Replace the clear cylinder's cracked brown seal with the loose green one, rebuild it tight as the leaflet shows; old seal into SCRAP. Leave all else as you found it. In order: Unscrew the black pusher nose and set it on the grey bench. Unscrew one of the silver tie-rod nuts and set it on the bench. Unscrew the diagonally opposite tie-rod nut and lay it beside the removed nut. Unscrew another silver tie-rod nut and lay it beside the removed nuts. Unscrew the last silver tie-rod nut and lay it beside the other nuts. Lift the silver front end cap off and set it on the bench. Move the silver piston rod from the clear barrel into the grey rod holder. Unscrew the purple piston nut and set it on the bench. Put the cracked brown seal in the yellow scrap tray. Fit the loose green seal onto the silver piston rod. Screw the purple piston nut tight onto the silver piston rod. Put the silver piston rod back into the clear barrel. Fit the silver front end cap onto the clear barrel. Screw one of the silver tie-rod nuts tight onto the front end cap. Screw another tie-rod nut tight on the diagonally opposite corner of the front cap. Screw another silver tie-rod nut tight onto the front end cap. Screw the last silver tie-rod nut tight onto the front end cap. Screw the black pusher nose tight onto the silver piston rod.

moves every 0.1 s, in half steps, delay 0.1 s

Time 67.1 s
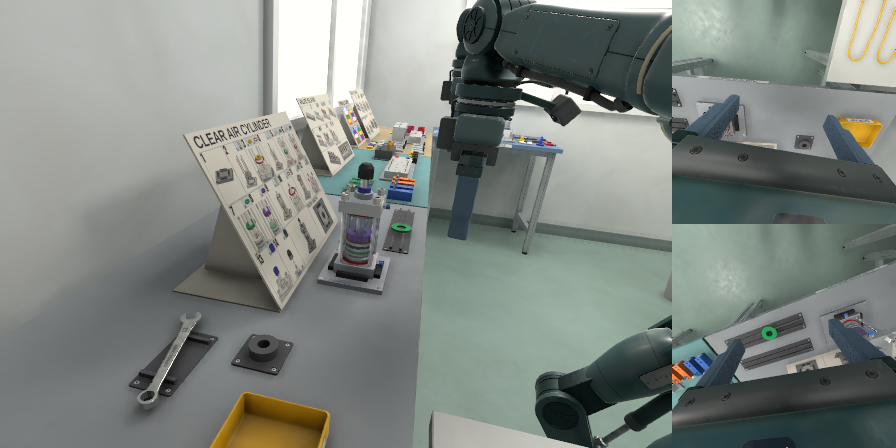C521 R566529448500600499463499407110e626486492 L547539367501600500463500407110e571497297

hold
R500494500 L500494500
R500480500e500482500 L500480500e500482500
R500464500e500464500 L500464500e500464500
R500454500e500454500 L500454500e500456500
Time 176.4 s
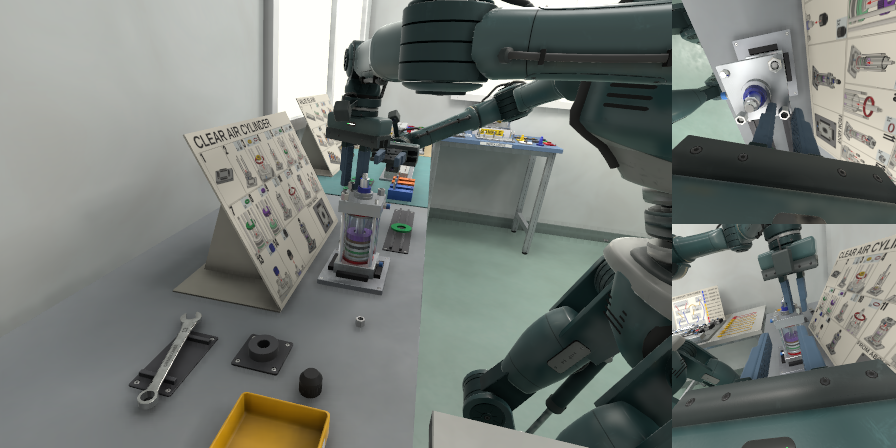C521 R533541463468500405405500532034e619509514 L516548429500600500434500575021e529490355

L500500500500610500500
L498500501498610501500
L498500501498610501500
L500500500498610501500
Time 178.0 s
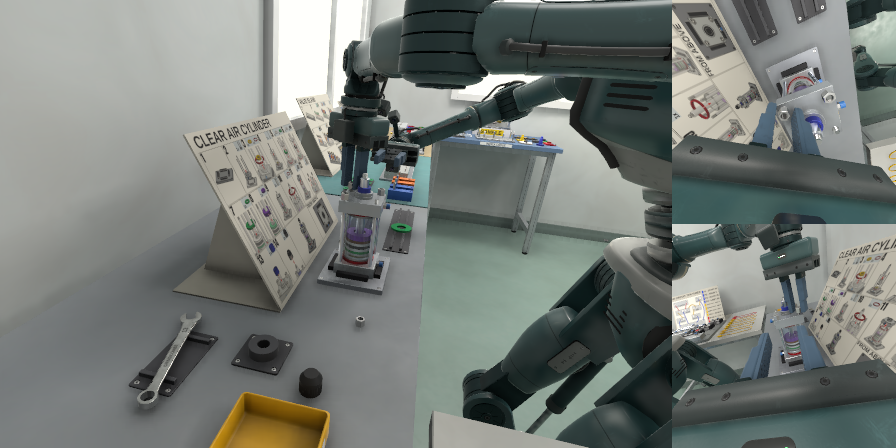C521 R533541463468500405405500532034e619509514 L515548429500600500551500414019e529489355

L500500500500522500500
hold
L500500500500492500500
L500500500500452500500
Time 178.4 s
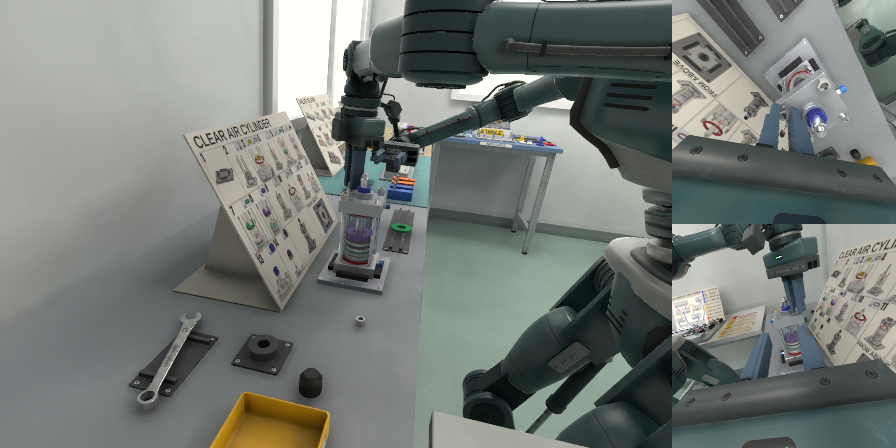C521 R533541463468500405405500532034e619509514 L516548429500600500544500410012e529489355

L500500500502412499500
L500500500503394501500
L500500500503392501500
L500500500503390501500
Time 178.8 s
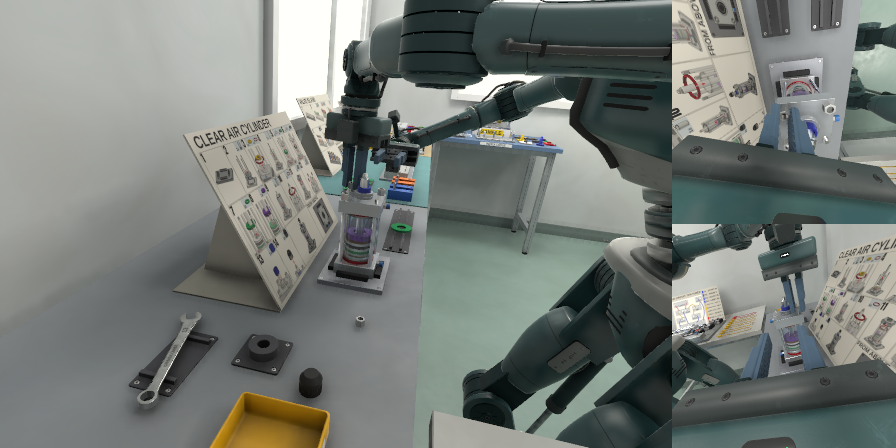C521 R533541463468500405405500532034e619509514 L516548429500600500596500474012e529489355

L500500500502390499500
L500500500502392499500
L500500500501390502500
L500500500501390502500
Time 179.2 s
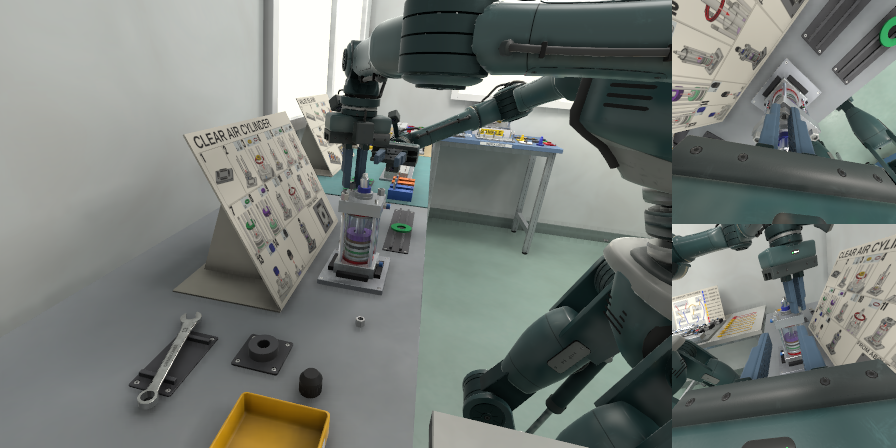C521 R533541463468500405405500532034e619509514 L515548429500600500584500554012e529489355

L500500500503392501500
L502500499503390501500e499510498
L502500499502390499500
L500500500502392499500
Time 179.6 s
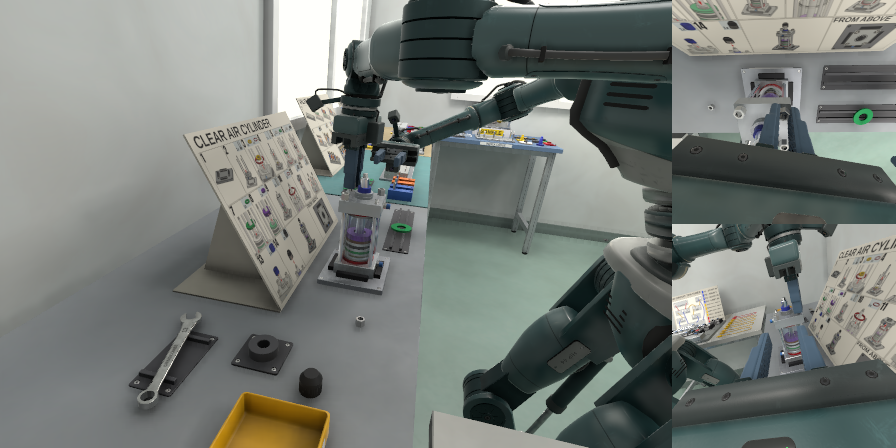C521 R533541463468500405405500532034e619508514 L515548429500600500527500596012e529490355

L503500501502390499500
L503500501502390499500
L501500502502392499500
L501500502503390501500
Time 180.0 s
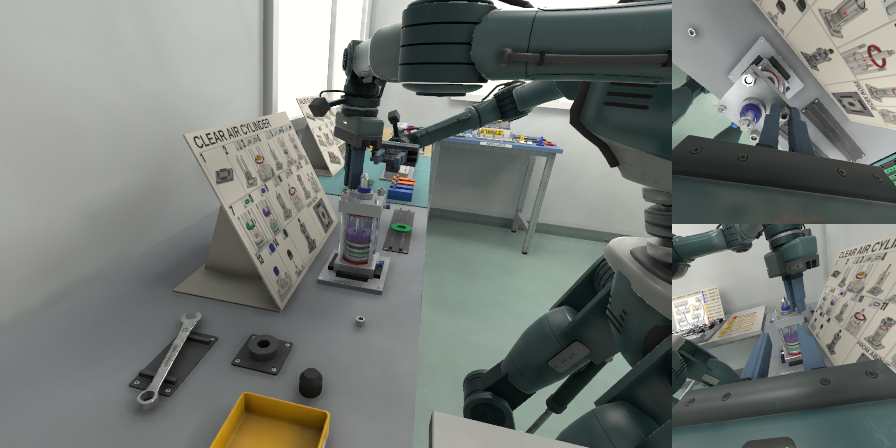C521 R533541463468500405405500532034e619508514 L515548429500600500438500578012e529491355

L501500502503390501500
L501500502503390501500
L501500502503400501510
L501500502503438501509
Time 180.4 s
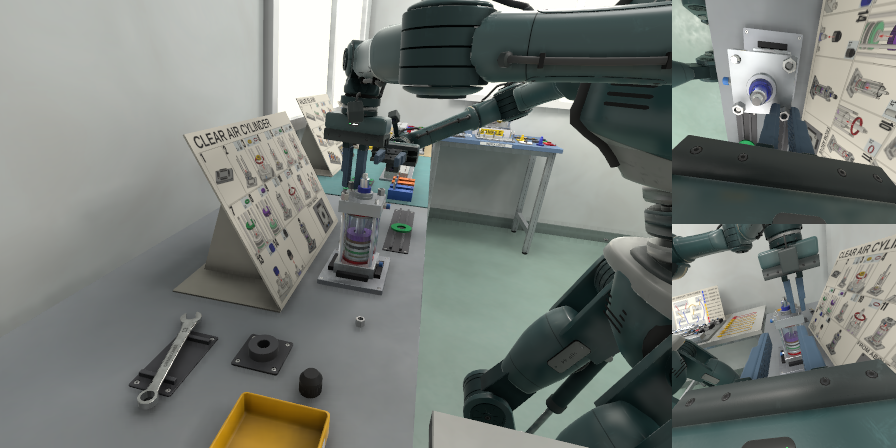C521 R533541463468500405405500532034e619508514 L516548429500600500401500513016e529491355

hold
hold
L500500500500508500500
L500500500500546500500
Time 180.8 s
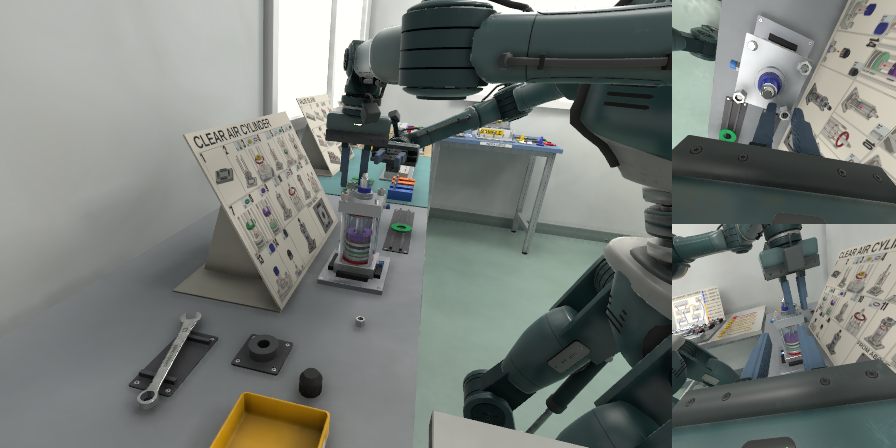C521 R533541463468500405405500532034e619508514 L516548429500600500401500516021e529491355

L500500500500588500500
L497498499498606501500
L499498498498610501500
L500500500497610499500
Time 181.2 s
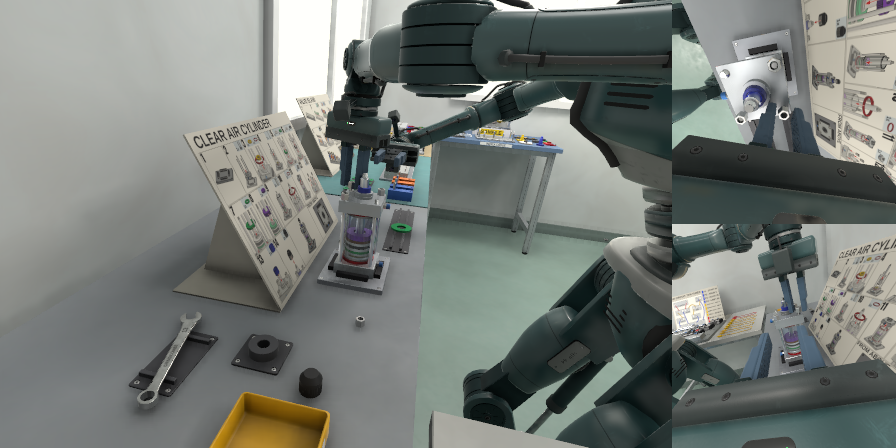C521 R533541463468500405405500532034e619508514 L516548429500600501435499576021e529490355

L500502500497608499500
L500500500498610501500
L500500500500610500500
L500500500500610500500
